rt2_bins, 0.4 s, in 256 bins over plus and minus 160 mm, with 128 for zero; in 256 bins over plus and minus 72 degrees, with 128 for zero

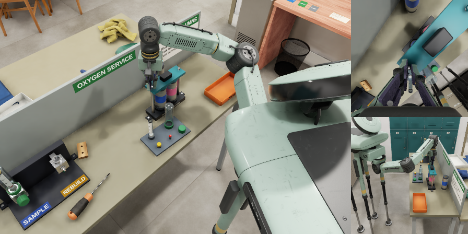R 617 298 191, 0 0 -100, -28 -96 0, 7. Base. Camera -168 407 961, 61 -16 -78, -23 -97 3

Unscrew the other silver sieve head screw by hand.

0 129 128 127 128 128 212 242 128 128 128
